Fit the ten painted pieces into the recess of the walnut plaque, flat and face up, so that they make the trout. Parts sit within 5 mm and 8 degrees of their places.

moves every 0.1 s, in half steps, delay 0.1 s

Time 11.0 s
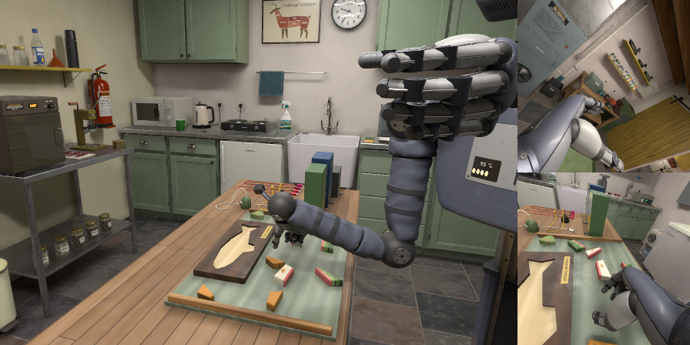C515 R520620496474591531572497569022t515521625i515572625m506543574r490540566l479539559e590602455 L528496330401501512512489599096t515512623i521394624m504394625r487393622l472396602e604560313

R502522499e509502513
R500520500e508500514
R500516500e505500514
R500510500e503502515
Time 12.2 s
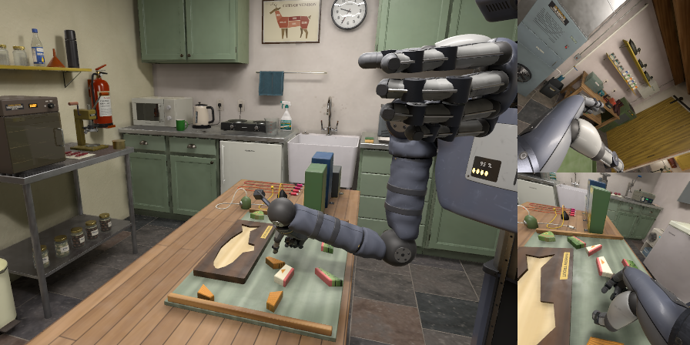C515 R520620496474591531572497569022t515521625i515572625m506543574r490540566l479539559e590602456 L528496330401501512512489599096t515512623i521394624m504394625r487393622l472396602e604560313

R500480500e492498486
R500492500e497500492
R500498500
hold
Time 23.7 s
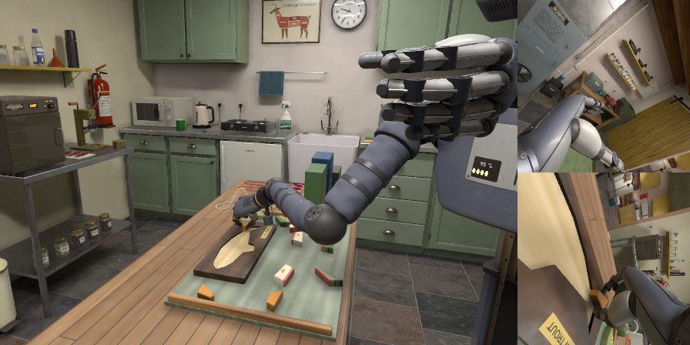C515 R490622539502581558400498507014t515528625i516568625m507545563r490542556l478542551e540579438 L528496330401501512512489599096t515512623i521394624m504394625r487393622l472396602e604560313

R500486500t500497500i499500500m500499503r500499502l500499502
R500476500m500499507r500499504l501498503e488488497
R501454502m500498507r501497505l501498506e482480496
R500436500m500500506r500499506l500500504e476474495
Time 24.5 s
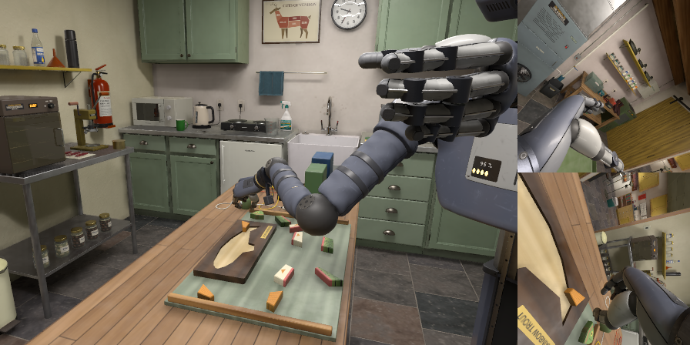C515 R490605539502581558400498507016t515525625i516569625m507544573r490540564l478540558e534572437 L528496330401501512512489599096t515512623i521394624m504394625r487393622l472396602e604560313

Ri499500500l500500501
R500498500
hold
Rl501499501
Rm499500501
R500500500498500501500
R500500500497502502500
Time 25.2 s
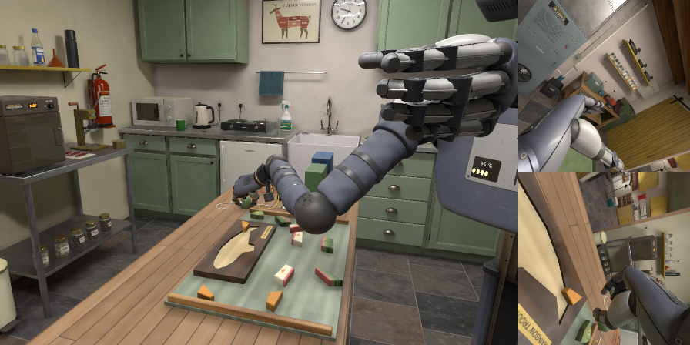C515 R490604539502581558400498507016t515525625i515569625m506544574r490540566l479539560e534571437 L528496330401501512512489599096t515512623i521394624m504394625r487393622l472396602e604560313

R500502503495506504500e501504504
R500502503492508503500e506510508
R500502503491510504500e506510511
R500504503489512506500e506510511
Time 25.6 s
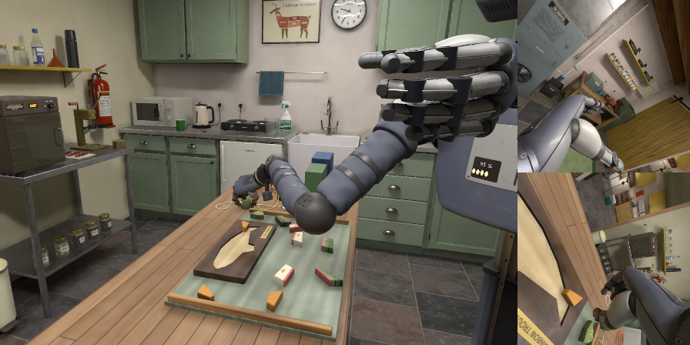C515 R490604539503585553401495513016t515525625i515569625m506544574r490540566l479539560e534573438 L528496330401501512512489599096t515512623i521394624m504394625r487393622l472396602e604560313

R500504503488514507500e505512514
R499504506484518509500e507514517
R500504507483520510500e508516521
R500504507482524509500e509516523
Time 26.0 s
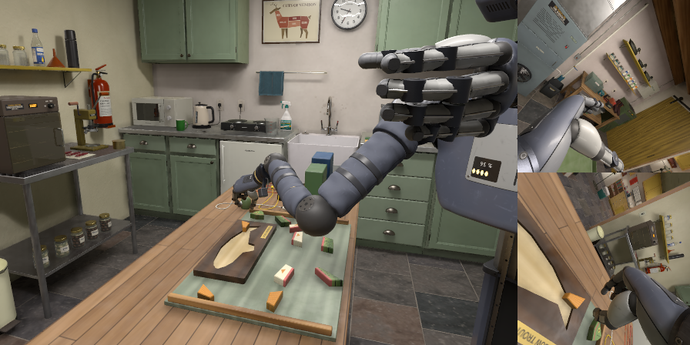C515 R490606540504590543404492527016t515525625i515569625m506544574r490540566l479539560e536576442 L528496330401501512512489599096t515512623i521394624m504394625r487393622l472396602e604560313

R500506507480526510500e511518524
R500506510478528511500e512518526
R500504510478532511500e513520528
R501504512479536513500e514520529
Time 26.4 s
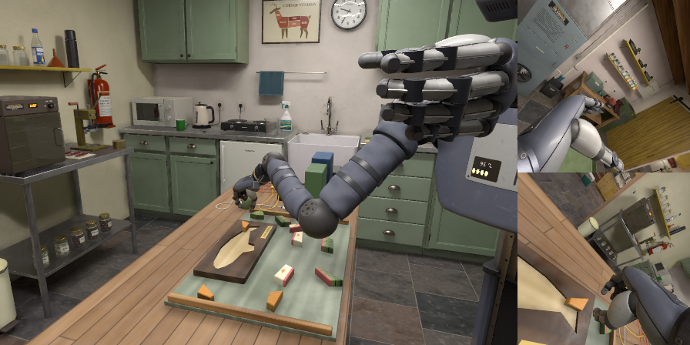C515 R490607541505596527413491548016t515525625i515569625m506544574r490540566l479539560e538580448 L528496330401501512512489599096t515512623i521394624m504394625r487393622l472396602e604560313

R501504512478538514500e517520530
R502504513478540514500e517518533
R503504515479542513500e518518534
R503504518482544513500e519518536
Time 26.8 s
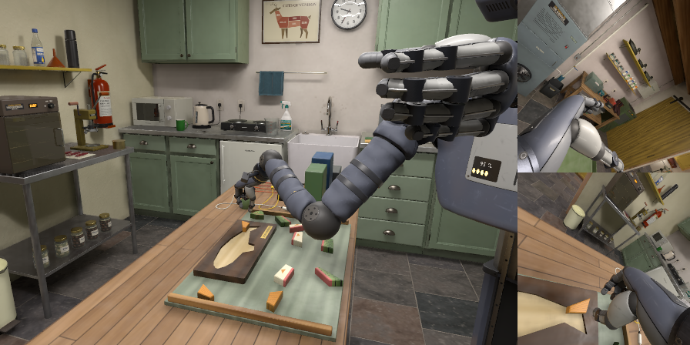C515 R490608543501600510432494573016t515525625i515569625m506544574r490540566l479539560e542584455 L528496330401501512512489599096t515512623i521394624m504394625r487393622l472396602e604560313

R504502519483546515500e519516536
R505502521485548513500e519516536
R507502522488550514500e520514537
R508502524489552516500e522514536
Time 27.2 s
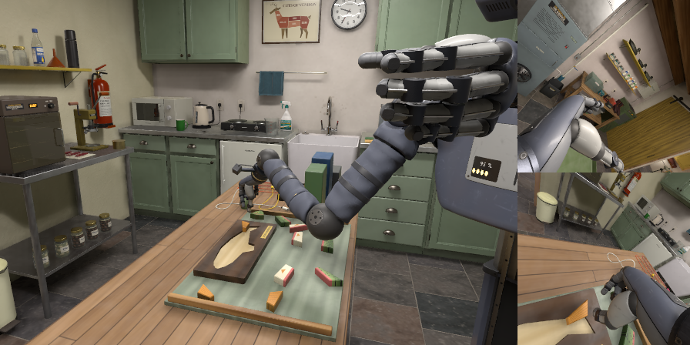C515 R491609547492600499463498593016t515525625i515569625m506544574r490540566l479539560e546587463 L528496330401501512512489599096t515512623i521394624m504394625r487393622l472396602e604560313

R510500527492552516500e520512537
R510500527493552515500e520510537
R511498529497552517500e522508536
R513500531500550517500e522508533
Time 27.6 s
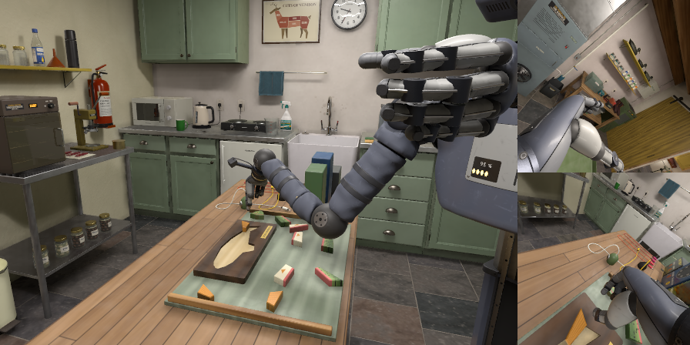C515 R492609553482598499497500600016t515525625i515569625m506544574r490540566l479539560e550590471 L528496330401501512512489599096t515512623i521394624m504394625r487393622l472396602e604560313

R514498529503548515500e521506535
R514496529506546515500e519504533
R516494528507544517500e518504531
R516494528507542517500e517502530
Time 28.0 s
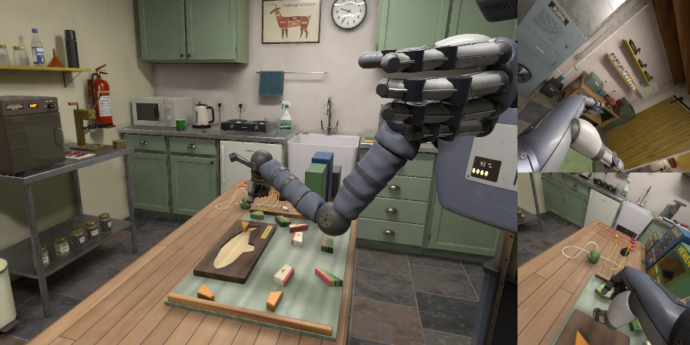C515 R495608561471595513537499593016t515525625i515569625m506544574r490540566l479539560e555591478 L528496330401501512512489599096t515512623i521394624m504394625r487393622l472396602e604560313

R517494527509540516500e516500528
R516492525511536514500e515500524
R515492521511534514500e514500522
R514492519512530513500e513500521
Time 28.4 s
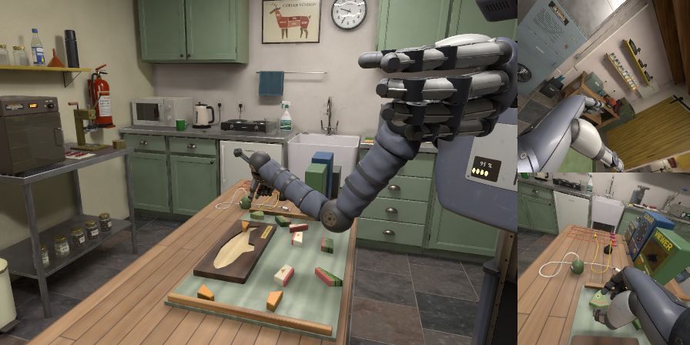C515 R498607566466590526559498581016t515525625i515569625m506544574r490540566l479539560e558591483 L528496330401501512512489599096t515512623i521394624m504394625r487393622l472396602e604560313

R514492519511526512500e511500519
R512494516510522510500e509500516
R511494512509518508500e507498512
R510494510508514507500e507498510
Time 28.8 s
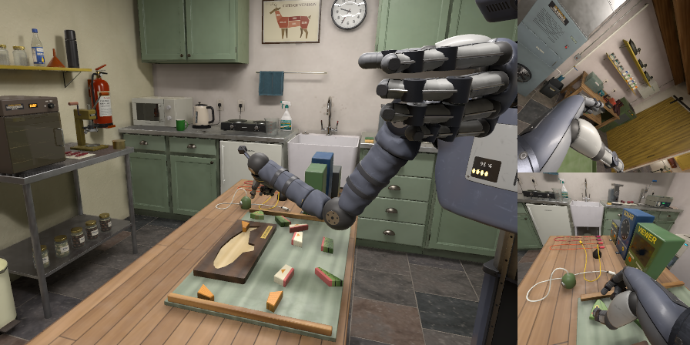C515 R501605571465584541574498567016t515525625i515569625m506544574r490540566l479539560e560591487 L528496330401501512512489599096t515512623i521394624m504394625r487393622l472396602e604560313

R506494508506510505500e506498508
R504496505504508505500e502500506
hold
hold
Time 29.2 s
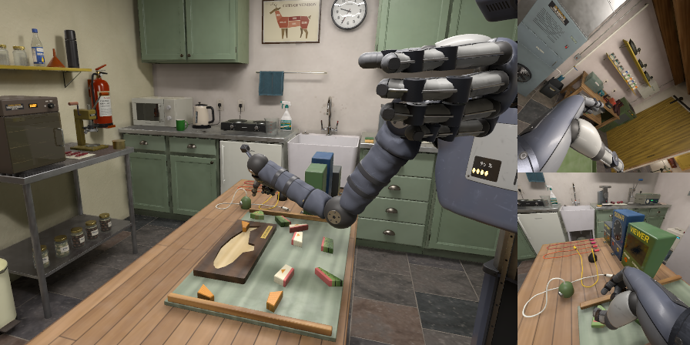C515 R502604572465581546578499562016t515525625i515569625m506544574r490540566l479539560e561591488 L528496330401501512512489599096t515512623i521394624m504394625r487393622l472396602e604560313

hold
R501500502500494500500t500494500i500505500
R503500500500486500500t500489500i500511500
R503502500500478500500
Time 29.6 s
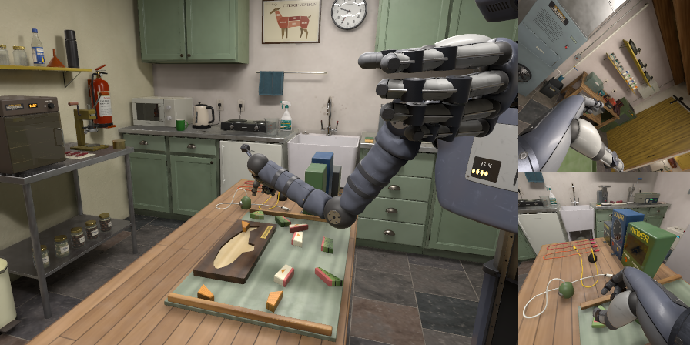C515 R502604573463581545576499565020t515522625i515571625m506544574r490540566l479539560e562591488 L528496330401501512512489599096t515512623i521394624m504394625r487393622l472396602e604560313

R501502502500472500500i500506500
R502502503500468500500
R502502503500464500500
R502504503500462500500e552508514
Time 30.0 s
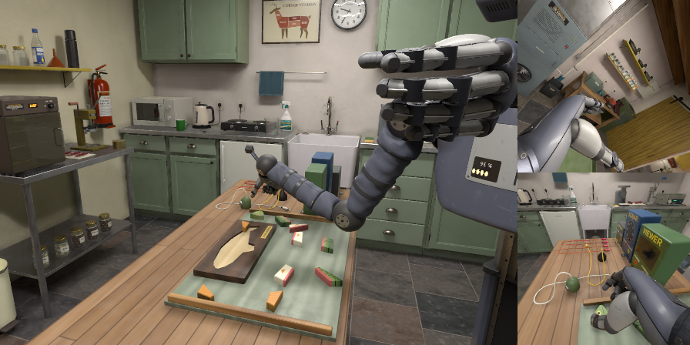C515 R502604573453582534557499582032t515515625i515579625m506544574r490540566l479539560e571594489 L528496330401501512512489599096t515512623i521394624m504394625r487393622l472396602e604560313

R502506503500464500500
R502506503500464500500
R502506503501464502500
R500506503501462502500
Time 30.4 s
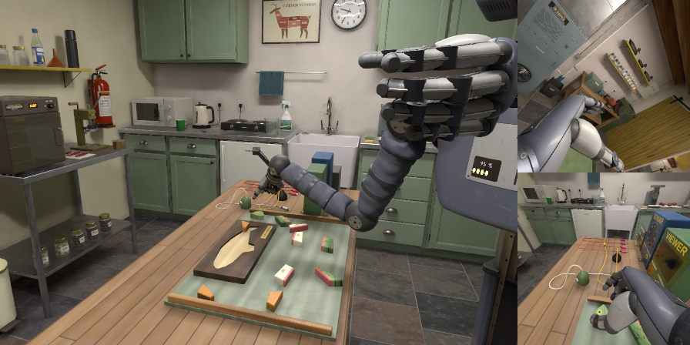C515 R502606573446581520532498595032t515514625i515579625m506544574r490540566l479539560e581595493 L528496330401501512512489599096t515512623i521394624m504394625r487393622l472396602e604560313

R501508504500462500500
R501508504500464500500e549490533
R501510504500464500500
R501514504500464500500
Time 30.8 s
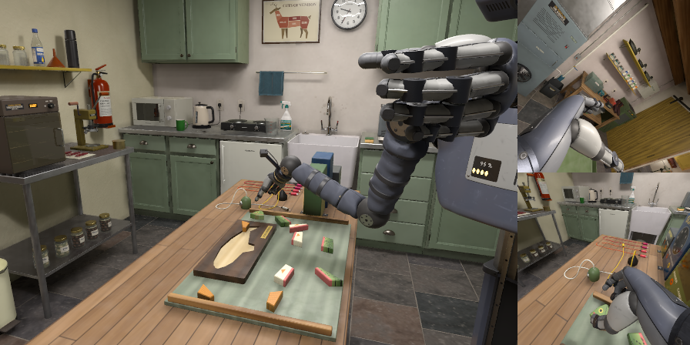C515 R501608573442582506508498600032t515514625i515579625m506544574r490540566l479539560e591593500 L528496330401501512512489599096t515512623i521394624m504394625r487393622l472396602e604560313

R500520503500464500500
R500526503500466500500
R500532503500472500500
R501534502500482500500
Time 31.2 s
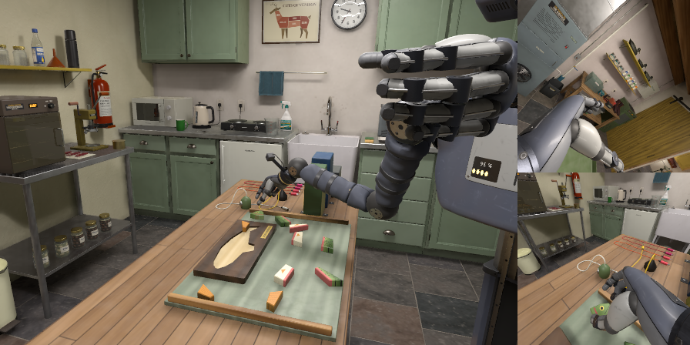C515 R501614573443582490480498598032t515514625i515579625m506544574r490540566l479539560e598589507 L528496330401501512512489599096t515512623i521394624m504394625r487393622l472396602e604560313

R500532500
R500520500498498501500
R500510500
R500502500
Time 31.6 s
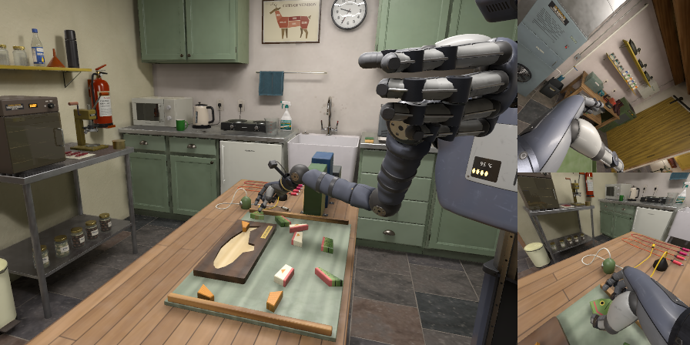C515 R501618573443582487476499597032t515514625i515579625m506544574r490540566l479539560e599588507 L528496330401501512512489599096t515512623i521394624m504394625r487393622l472396602e604560313

hold
hold
R502512496501504502500
R502524493503508500500
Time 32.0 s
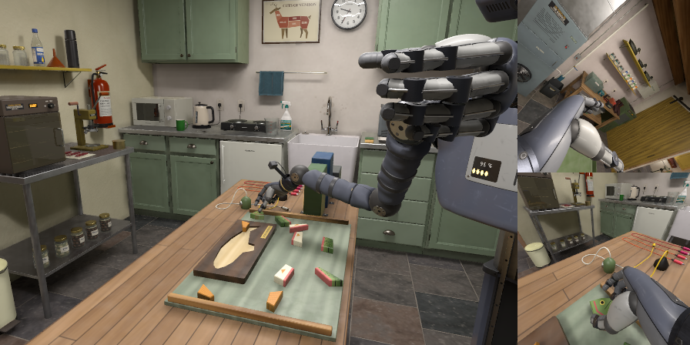C515 R502620573443581489478498598032t515514625i515579625m506544574r490540566l479539560e599589506 L528496330401501512512489599096t515512623i521394624m504394625r487393622l472396602e604560313

R501528494
R499526498
R501520502
R501512502
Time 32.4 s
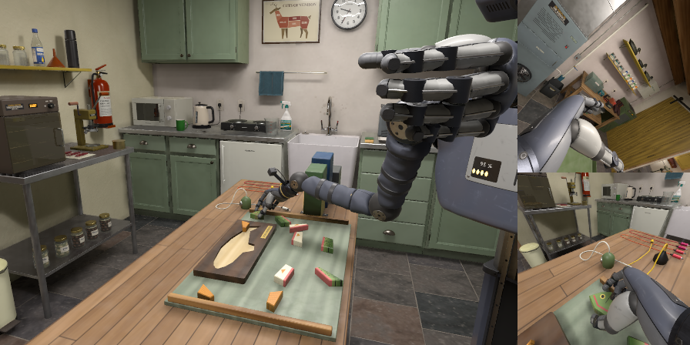C515 R502625573443581490480497598032t515514625i515579625m506544574r490540566l479539560e598591503 L528496330401501512512489599096t515512623i521394624m504394625r487393622l472396602e604560313

hold
hold
hold
Rt500507500i500495500
hold
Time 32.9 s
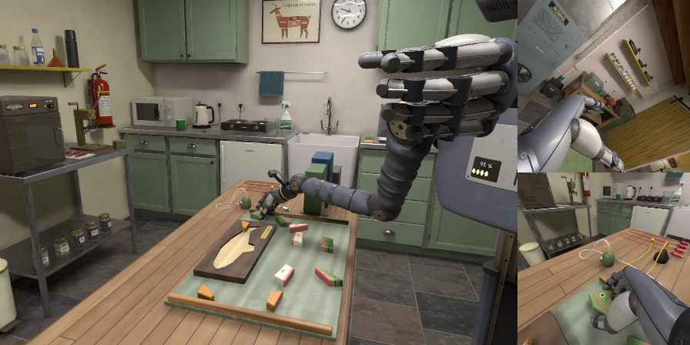C515 R502626573443581490480497598031t515516625i515579625m506544574r490540566l479539560e598591503 L528496330401501512512489599096t515512623i521394624m504394625r487393622l472396602e604560313

Ri500495500
Rt500505500i500495500
Rt500503499i500497499
Rt500507499i500493499m500500498r500500498l500500498
Rt501511498i501489498m500500497r500500497
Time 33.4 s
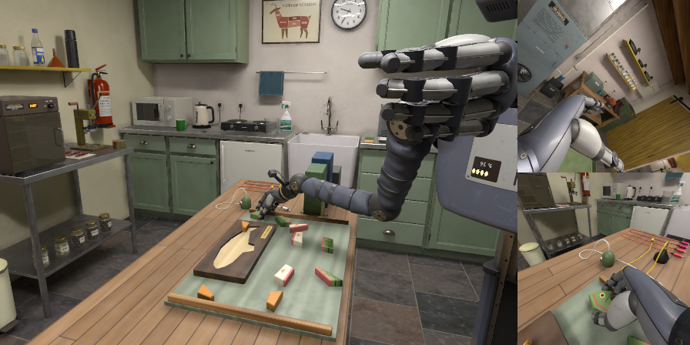C515 R502626573443581490480497598024t515520625i515575625m506544574r490540566l479539560e598591503 L528496330401501512512489599096t515512623i521394624m504394625r487393622l472396602e604560313

Rt501511498i501489498l501500497
R500496500t501512498i501488498m500500497r500500497l501501497
R500488500m500500497r500500497
R500478500m501500497r500500497l501500498
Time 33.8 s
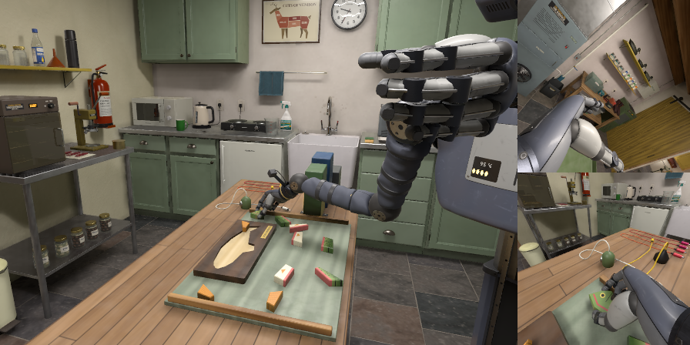C515 R502624573443582490480498598022t515521624i515574625m506544569r490540561l479540555e598591503 L528496330401501512512489599096t515512623i521394624m504394625r487393622l472396602e604560313

R500472500m501500497r500500497l500500498
R504462492500496500500
R509452478500490500500m500500497r500501497l500500498
R516452461498482501500
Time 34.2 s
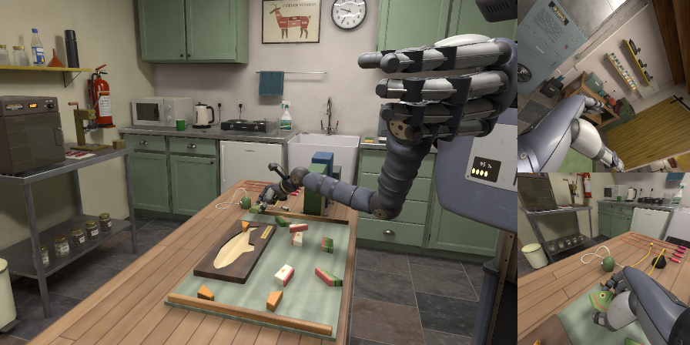C515 R502616570443582488476497597022t515521625i515574625m507544567r490540559l479540553e600590505 L528496330401501512512489599096t515512623i521394624m504394625r487393622l472396602e604560313

R524462442498470501500m500500497l500501498e562480514
R529476429499464498500e571476512
R530486426500462500500m500501498r499501499
R529494424498460501500
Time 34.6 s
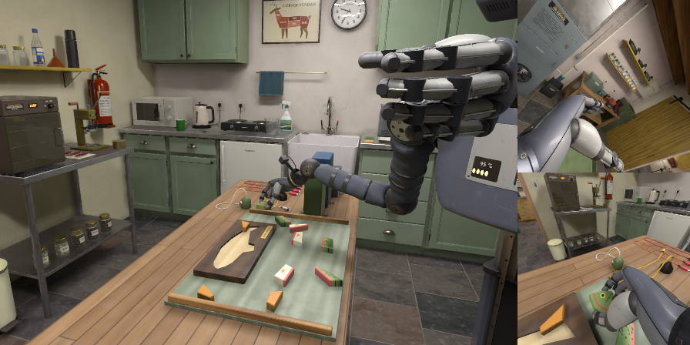C515 R509610556448582475454498589023t515521625i515574625m507544564r490541557l478541552e614586507 L528496330401501512512489599096t515512623i521394624m504394625r487393622l472396602e604560313

R529498424498460501500r500501499l500501499
R527500425500462500500
R527500425500462500500
R527500423497460500500r500501499
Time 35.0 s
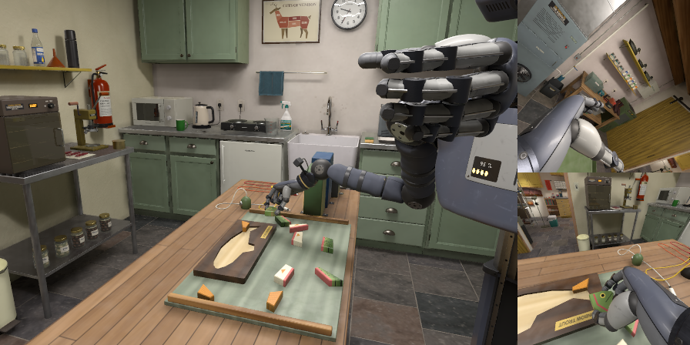C515 R516610537459582460428498569023t515521625i515574625m507545563r490542556l478542551e626581507 L528496330401501512512489599096t515512623i521394624m504394625r487393622l472396602e604560313

R529502424497460500500
R529502424500462500500
R529500424500462500500
R526500424500462500500
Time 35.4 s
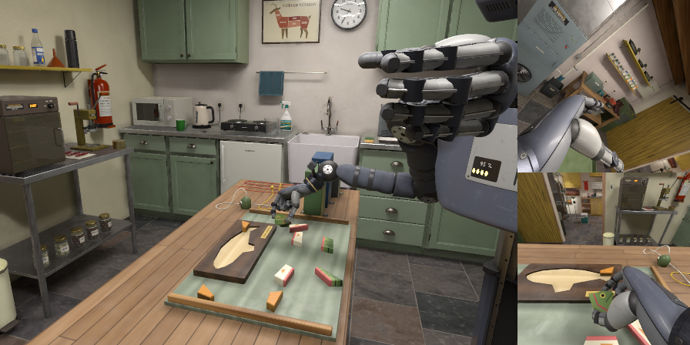C515 R523610520472582450411498545023t515521625i515574625m507545563r490543555l478542551e633576507 L528496330401501512512489599096t515512623i521394624m504394625r487393622l472396602e604560313

R526500424497462500500
R527504423497462500500
R527508425500462500500
R524514428500464500500
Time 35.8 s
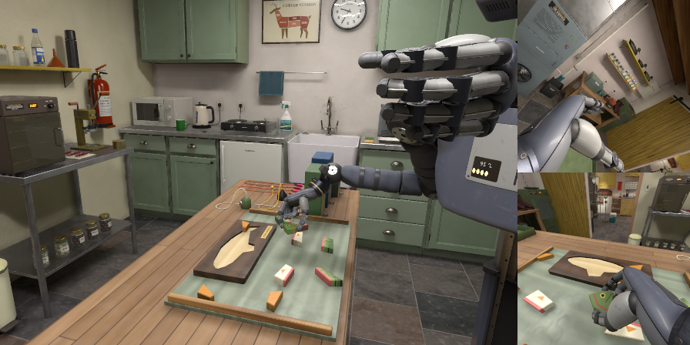C515 R529611505486582444402498521023t515521625i515574625m507545563r490543555l478542551e636574507 L528496330401501512512489599096t515512623i521394624m504394625r487393622l472396602e604560313

R523524433499466498500
R518532450499474498500
R509536476500486500500
R502530493
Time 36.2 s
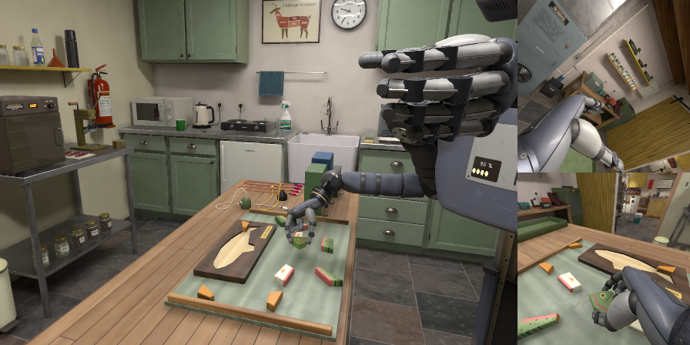C515 R533618494497582442400498503023t515521625i515574625m507545563r490543555l478542551e636575506 L528496330401501512512489599096t515512623i521394624m504394625r487393622l472396602e604560313

R500516497
R500506500
hold
hold
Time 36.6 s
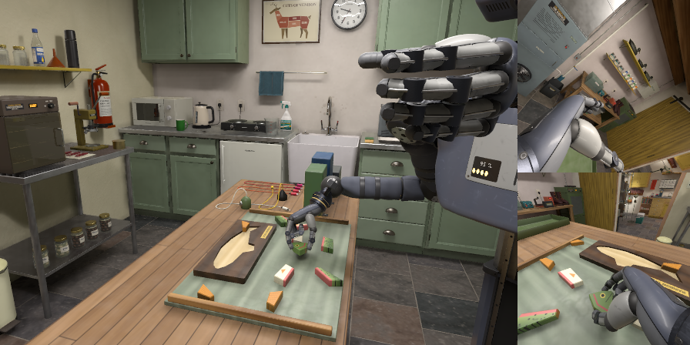C515 R533620494497582442400498502023t515521625i515574625m507545563r490543555l478542551e636575505 L528496330401501512512489599096t515512623i521394624m504394625r487393622l472396602e604560313

hold
R500504500t500512497
R502510499
R502516499
R503520500503498500500
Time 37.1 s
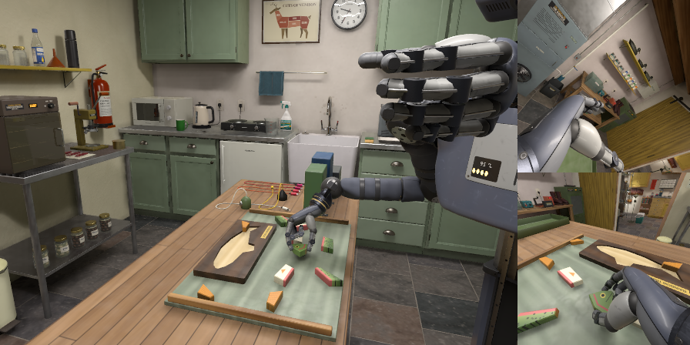C515 R534623494497582442400498502023t515522624i515574625m507545563r490543555l478542551e636576504 L528496330401501512512489599096t515512623i521394624m504394625r487393622l472396602e604560313

R503518500
R500514500
R500508500
R500504500
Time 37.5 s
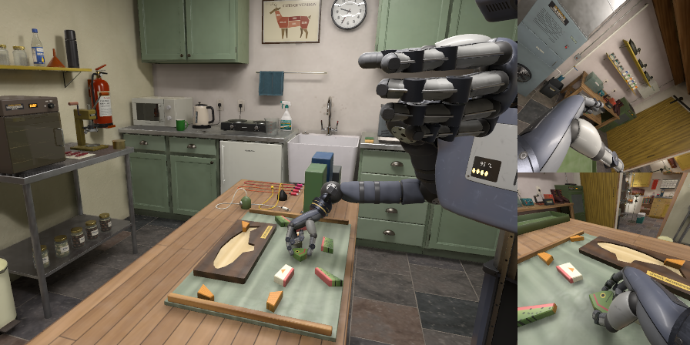C515 R534625494498582443400498502023t515522624i515574625m507545563r490543555l478542551e635577504 L528496330401501512512489599096t515512623i521394624m504394625r487393622l472396602e604560313

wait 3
R500498500t500506499i501494499
Rt500499500i500499500
R500498500t500499500i500502500
R500498500t500498500i500503500
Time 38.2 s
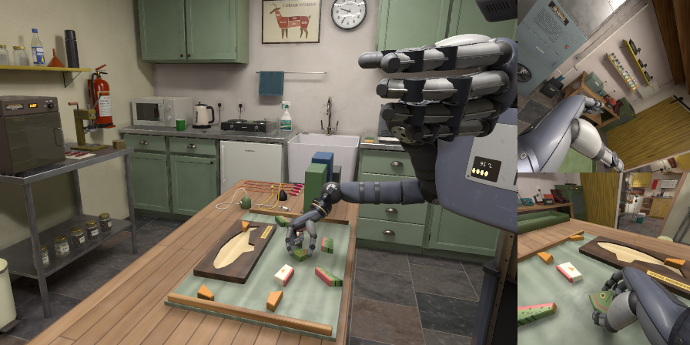C515 R534625494498582443400498502026t514520624i515576625m507545563r490543555l478542551e635577504 L528496330401501512512489599096t515512623i521394624m504394625r487393622l472396602e604560313

R500496500t500497500i500504500
R500494500
R500490500t500497500i500501500m500499504r500499503l500499501
R500484500m500500506l501498505
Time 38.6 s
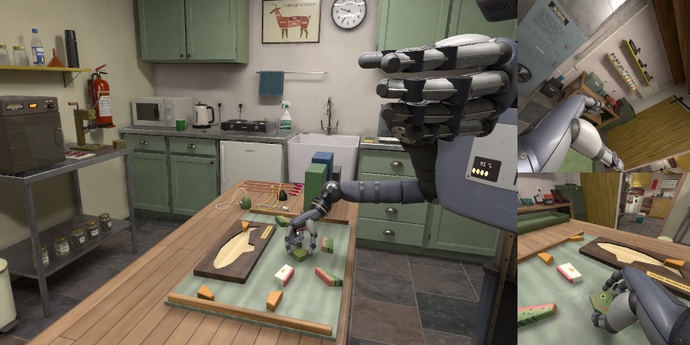C515 R534624494498582443400498502030t514517624i515579625m507545564r490542556l478541551e635576504 L528496330401501512512489599096t515512623i521394624m504394625r487393622l472396602e604560313

R501478502m500500506r500498507l500499504
R500472500503500500500t501499500m500500506r500499504l500500504
R500468497507504500500m500499505l500499504
R500470497514512499500r500500502l501499504e517494490
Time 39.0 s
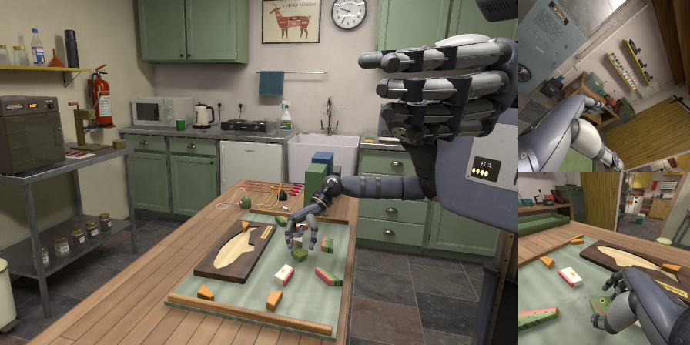C515 R534617494496585447400498504030t515516624i515579625m507544573r490541562l478539557e637574506 L528496330401501512512489599096t515512623i521394624m504394625r487393622l472396602e604560313

R500478497522516499500l501499503
R501486494526520495500m499500501r500500502
R500492493528522494500r500500502
R496494495529522496500m500500501r500500502
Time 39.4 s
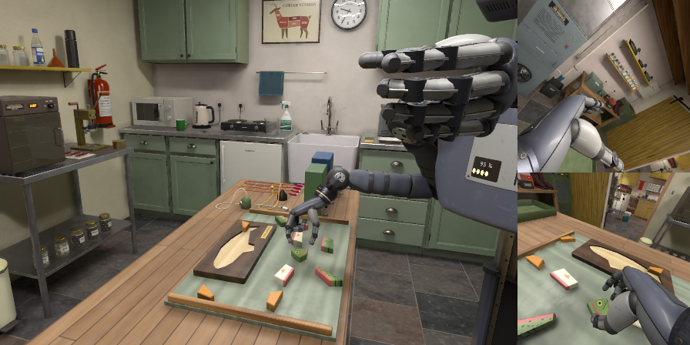C515 R534615493492594466402498519030t515516624i515579625m506544574r490540564l479539559e641575501 L528496330401501512512489599096t515512623i521394624m504394625r487393622l472396602e604560313

R498496497528520494500
R498498497528522491500
R496500495529522489500e479532471
R496500495529522489500e477522489
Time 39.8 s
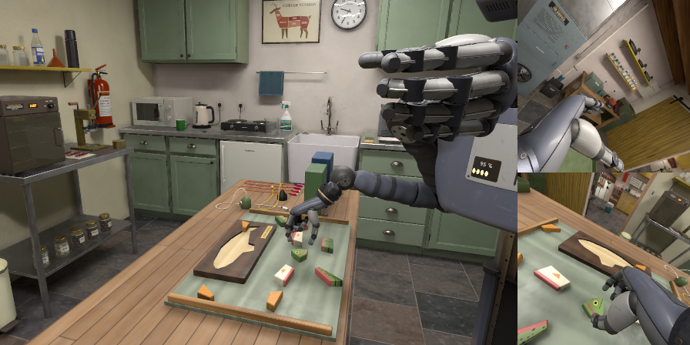C515 R533615493493599485405499533030t515516624i515579625m506543574r490540565l479539559e638582493 L528496330401501512512489599096t515512623i521394624m504394625r487393622l472396602e604560313

R496498498529522489500e472514509
R496498498528522487500e462514523
R495500496527520485500e450518527
R495500496527520485500e440520527
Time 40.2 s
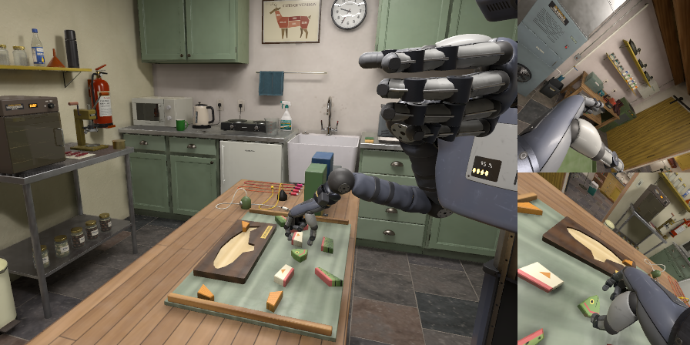C515 R533615493502600506412499547030t515516624i515579625m506543574r490540565l479539559e630585496 L528496330401501512512489599096t515512623i521394624m504394625r487393622l472396602e604560313

R493500498525522484500e431518534
R494502499523522483500e425518526
R494504499521520485500
R496506498519516486500
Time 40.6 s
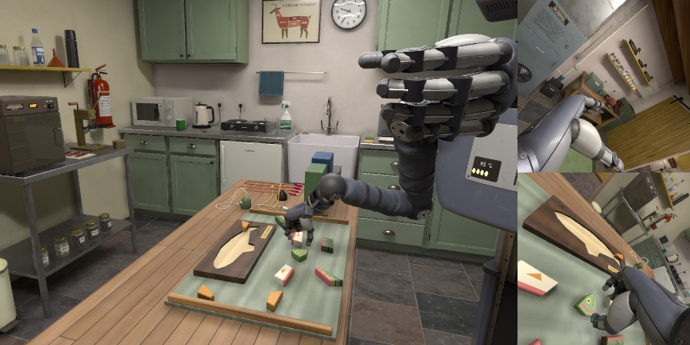C515 R532615493515596522421498561030t515516624i515579625m506543574r490540565l479539559e616589500 L528496330401501512512489599096t515512623i521394624m504394625r487393622l472396602e604560313

R498512497512510489500
R499520498505506494500
R500518500
R500508500
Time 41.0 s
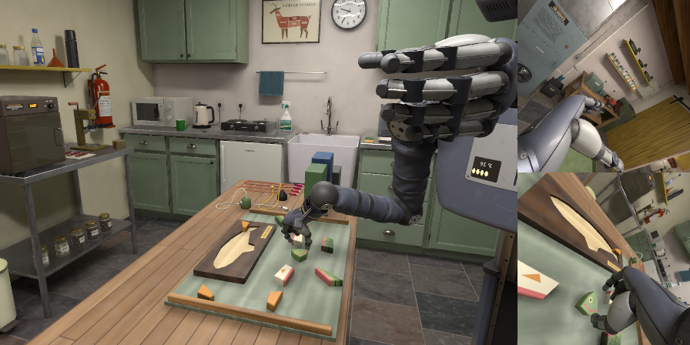C515 R532618493521594527424498565030t515516624i515579625m506543574r490540565l479539559e611592498 L528496330401501512512489599096t515512623i521394624m504394625r487393622l472396602e604560313

hold
hold
R500516500500496500500t500495500i500504500
R500530500500492500500t500493500i500507500
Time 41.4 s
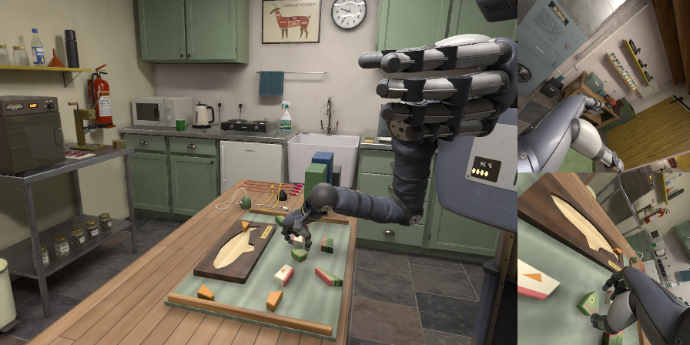C515 R532621493521594527423499564033t515513624i515581625m506543574r490540565l479539559e612592498 L528496330401501512512489599096t515512623i521394624m504394625r487393622l472396602e604560313

R501530502
R501526502
R500520500
R500512500e498498504
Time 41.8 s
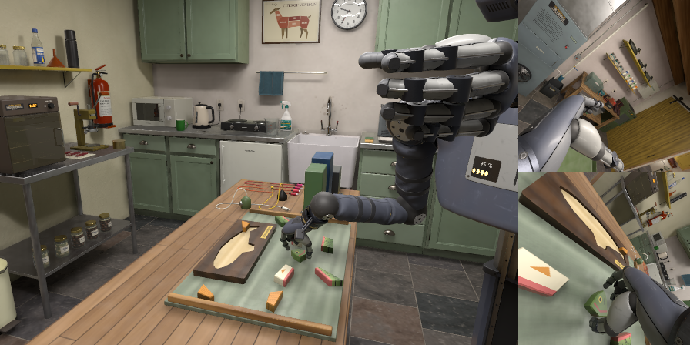C515 R532626493520594528422499562040t515509624i515585625m506543574r490540565l479539559e614591497 L528496330401501512512489599096t515512623i521394624m504394625r487393622l472396602e604560313

hold
R500500500
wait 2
Rt500505500i500495500
Rt500506500
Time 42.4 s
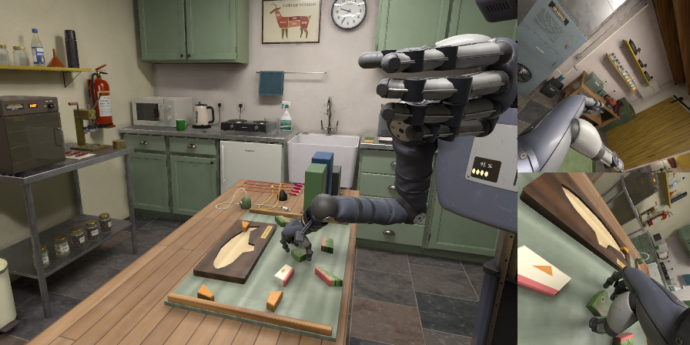C515 R532626493520594528422499562039t515510624i515584625m506543574r490540565l479539559e614591498 L528496330401501512512489599096t515512623i521394624m504394625r487393622l472396602e604560313

Ri500495500
Rt500504500i500495500
Rt500503500i500495500
Rt500503500i500495500
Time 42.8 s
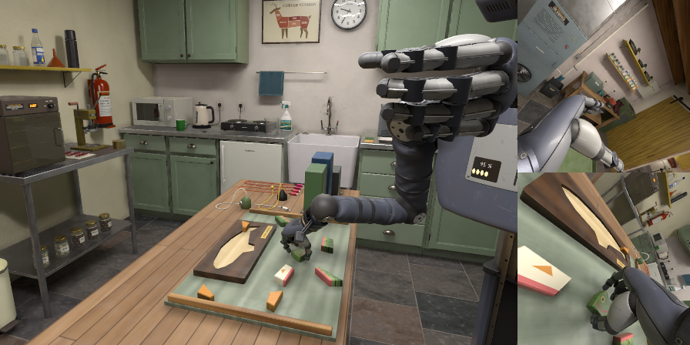C515 R532626493520594528422499562030t515515624i515578625m506543574r490540565l479539559e614591498 L528496330401501512512489599096t515512623i521394624m504394625r487393622l472396602e604560313

Rt500499500i500499500
Rt500504500i500496500m500500499
Rt501509499i501492499m500500497r500500498l500501498
Rt501512499i501489499r500500497l501500497
R500498500m500500497l501500497
R500492500t500512498i501488498m500500497r500500497l501500498
